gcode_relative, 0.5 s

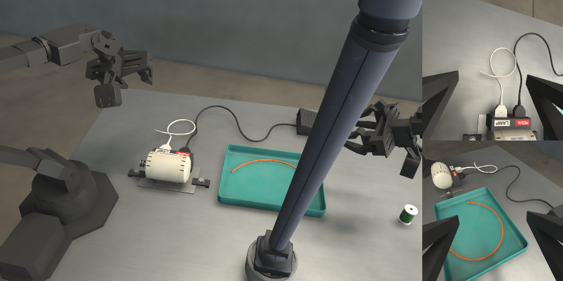R 255 -110 1034, 31 81 -49, 93 -36 -1, 66. L 303 377 1044, 54 -19 -82, 8 -96 27, 66. Camera -381 59 1503, 74 14 -65, 21 -98 3

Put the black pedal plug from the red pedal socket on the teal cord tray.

T2 G91 G1 X-41.9 Y-106.3 Z-88.4 A11.4 B27.5 C-4.6 S66.0
